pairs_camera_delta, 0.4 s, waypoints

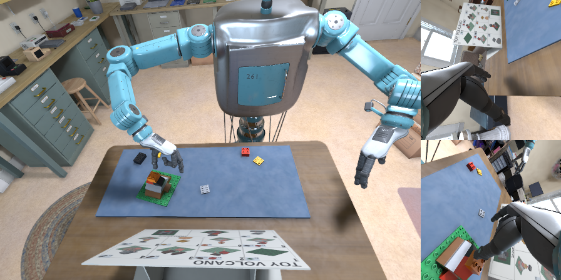R -147 97 705, 2 85 52, 97 11 -21, 57, tips 15 -2 125, 15 95 126, 6 44 74. L 464 90 583, 28 83 49, 81 -48 34, 96, tips 15 12 123, 21 -106 124, 4 -106 125. Base. Camera 685, -9 -67 -73

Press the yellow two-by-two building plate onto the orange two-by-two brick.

R: position x=+90 y=-11 z=+20 rotation rx=+3.2 ry=-10.8 rz=-11.9 grip=-26 thumb thumb_x=+1 thumb_y=+18 thumb_z=-18 index index_x=+1 index_y=-19 index_z=-18 middle middle_x=+0 middle_y=+0 middle_z=-1 | L: position x=+0 y=+0 z=+0 | base forward=+0 left=+0 turn_left=+0.0
